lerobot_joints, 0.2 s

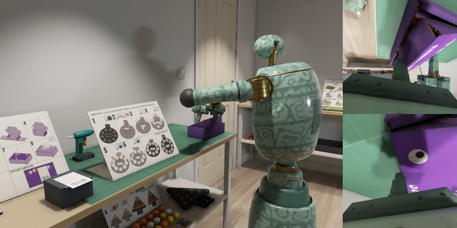R joints 89 20 -86 76 117 -76 -17, 575 -4 869, 1 46 -89, -100 1 -1, 0. L joints 92 35 -90 127 83 -72 31, 429 6 914, 25 -49 -83, 97 13 21, 0. Torso joints 257. Base. Camera -368 1438 1249, 62 -77 -18, -78 -62 -1
{"right_j1.pos": 89.2, "right_j2.pos": 20.0, "right_j3.pos": -86.2, "right_j4.pos": 75.6, "right_j5.pos": 116.9, "right_j6.pos": -75.6, "right_j7.pos": -17.1, "right_grip.pos": 0, "left_j1.pos": 92.1, "left_j2.pos": 35.1, "left_j3.pos": -90.3, "left_j4.pos": 127.2, "left_j5.pos": 82.9, "left_j6.pos": -72.3, "left_j7.pos": 31.0, "left_grip.pos": 0, "t1.pos": 257.1, "forward.pos": 0.0, "left.pos": 0.0, "turn_left.pos": 0.0}

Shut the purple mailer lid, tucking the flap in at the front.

{"right_j1.pos": 89.2, "right_j2.pos": 20.0, "right_j3.pos": -86.2, "right_j4.pos": 75.7, "right_j5.pos": 117.5, "right_j6.pos": -75.9, "right_j7.pos": -17.2, "right_grip.pos": 0, "left_j1.pos": 89.9, "left_j2.pos": 34.9, "left_j3.pos": -91.3, "left_j4.pos": 127.3, "left_j5.pos": 79.3, "left_j6.pos": -72.1, "left_j7.pos": 32.0, "left_grip.pos": 0, "t1.pos": 257.0, "forward.pos": 0.0, "left.pos": 0.0, "turn_left.pos": 0.0}
